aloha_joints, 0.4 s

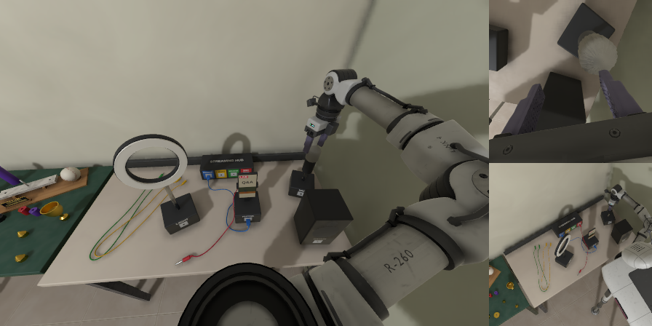R joints 70 110 -88 85 111 -93 -18, 742 -234 306, 1 2 -100, 56 -83 -1, 68. Torso joints 669. Base. Camera 252 3 684, 72 3 -70, 4 -100 0
[1.228, 1.922, -1.532, 1.492, 1.933, -1.622, -0.311, 0.62, 0.669, 0.000, 0.000, 0.000]

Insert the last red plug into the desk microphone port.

[1.366, 1.914, -1.434, 1.822, 1.958, -1.592, -0.180, 0.27, 0.668, 0.000, 0.000, 0.000]
